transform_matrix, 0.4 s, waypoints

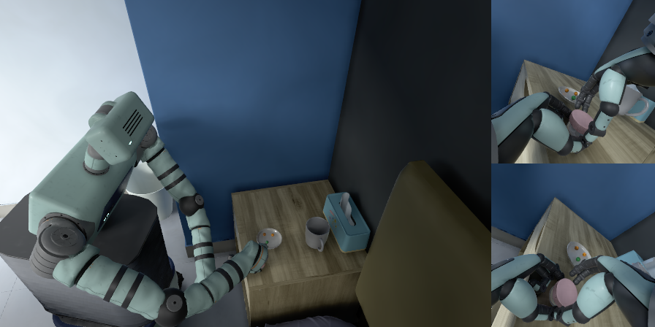R 627 50 514, 0 -2 -100, 20 98 -2, 51, tips 11 9 105, 21 76 105, 6 69 106. L 622 47 494, 94 16 -29, 16 -99 0, 18, tips 12 -20 105, 13 -62 105, 5 -38 53. Base. Camera 719 -598 1546, -15 74 -65, 98 17 -3
right matrix: -0.979 0.204 -0.002 0.627 0.204 0.979 -0.015 0.050 -0.001 -0.015 -1.000 0.514; gripper: 0.051; thumb: 0.011 0.009 0.105; index: 0.021 0.076 0.105; middle: 0.006 0.069 0.106
left matrix: 0.287 0.162 0.944 0.622 0.047 -0.987 0.155 0.047 0.957 0.000 -0.291 0.494; gripper: 0.018; thumb: 0.012 -0.020 0.105; index: 0.013 -0.062 0.105; middle: 0.005 -0.038 0.053
base: 0.000 0.000 0.000

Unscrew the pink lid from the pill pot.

right matrix: -0.545 0.838 -0.006 0.625 0.838 0.545 -0.001 0.050 0.002 -0.006 -1.000 0.514; gripper: 0.048; thumb: 0.013 0.010 0.105; index: 0.020 0.069 0.106; middle: 0.006 0.069 0.105
left matrix: 0.288 0.162 0.944 0.622 0.047 -0.987 0.155 0.047 0.957 0.000 -0.292 0.494; gripper: 0.003; thumb: 0.014 -0.027 0.104; index: 0.014 -0.053 0.104; middle: 0.005 -0.037 0.054
base: 0.000 0.000 -0.001
